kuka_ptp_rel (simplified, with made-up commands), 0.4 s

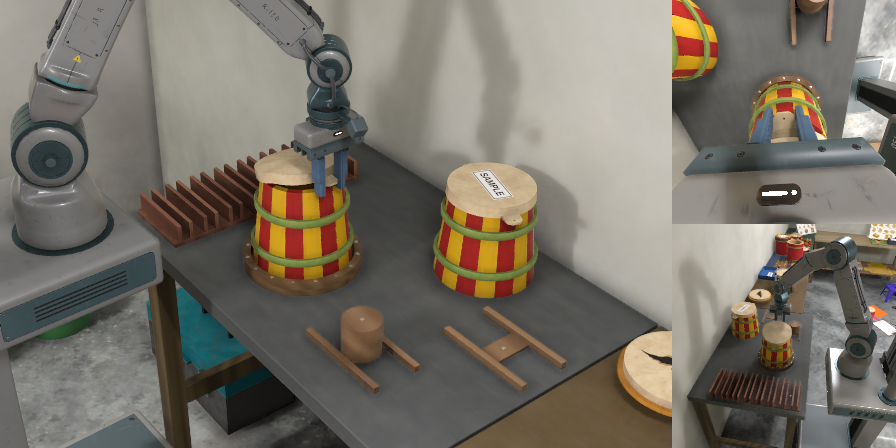R joints 23 22 -9 115 4 43 58, 442 -230 203, 0 -2 -100, -100 4 0, 30. Torso joints 525. Camera -479 -1368 1071, 53 65 -54, 78 -63 1

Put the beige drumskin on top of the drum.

PTP_REL {A1 1.66, A2 2.56, A3 0.49, A4 -0.30, A5 1.00, A6 -1.91, A7 -1.84}
GRIP(0.0)
